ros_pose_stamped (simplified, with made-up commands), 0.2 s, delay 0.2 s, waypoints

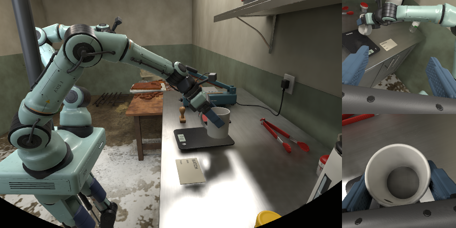R 591 -86 1031, 68 -11 -73, -16 -99 0, 82. L 224 164 1272, 54 -78 -31, -75 -61 25, 94. Camera 411 -762 1322, 1 93 -37, 100 -3 -3
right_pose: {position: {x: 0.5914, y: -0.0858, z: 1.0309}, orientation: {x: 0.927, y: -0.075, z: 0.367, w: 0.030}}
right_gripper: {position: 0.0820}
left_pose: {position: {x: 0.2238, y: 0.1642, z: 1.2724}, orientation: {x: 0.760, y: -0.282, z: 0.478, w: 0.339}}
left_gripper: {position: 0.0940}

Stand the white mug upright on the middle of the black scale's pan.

right_pose: {position: {x: 0.5631, y: -0.0231, z: 1.0129}, orientation: {x: 0.931, y: -0.034, z: 0.363, w: 0.014}}
right_gripper: {position: 0.0640}
left_pose: {position: {x: 0.2243, y: 0.1647, z: 1.2732}, orientation: {x: 0.760, y: -0.281, z: 0.477, w: 0.340}}
